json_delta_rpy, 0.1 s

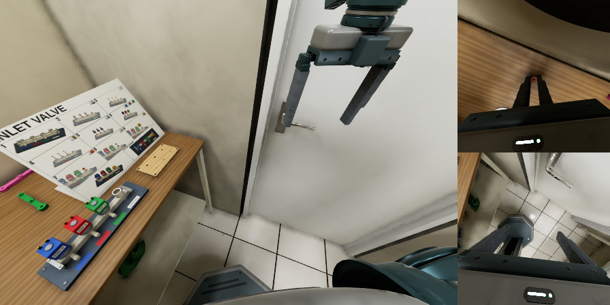R 391 -266 316, 0 0 -100, -12 -99 0, 128. L 344 861 25, 0 0 -100, 100 0 0, 18. Base. Camera 132 -12 513, 69 -12 -72, -18 -98 0

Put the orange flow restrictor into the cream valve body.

{"left": {"position": {"x": 1.5, "y": -13.4, "z": 12.3}, "grip": 0.11}}
